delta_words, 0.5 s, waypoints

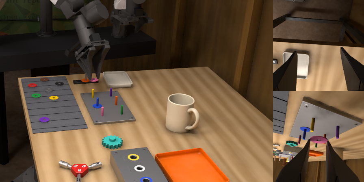R -102 601 1391, 39 73 -56, 79 4 61, 28. L -1 530 1681, 1 100 0, 88 -1 47, 75. Camera 1493, 3 42 91, 100 -7 0

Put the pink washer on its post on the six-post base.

R right 40 down 3 near 131 tipnear 6 ccw 10 tipright 4 close 3 L right 0 tipaway 0
